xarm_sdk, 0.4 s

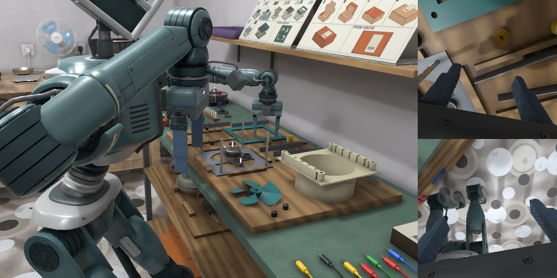R 300 -268 1099, 0 0 -100, 0 -100 0, 110. L 411 507 894, -1 0 -100, 100 -3 -1, 70. Base. Camera 441 -858 1333, -17 93 -33, 98 18 1
right.set_servo_cartesian([299.5, -268.1, 1099.3, -180.0, 0.0, 0.0])
right.set_gripper_position(850)
left.set_servo_cartesian([411.4, 506.9, 894.2, -179.5, 0.2, 88.2])
left.set_gripper_position(539)
base.move(0.0, 0.0, 0.0)

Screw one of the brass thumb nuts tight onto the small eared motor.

left.set_servo_cartesian([418.1, 553.6, 875.8, -179.7, -0.6, 91.8])
base.move(0.1, -0.1, 0.0)
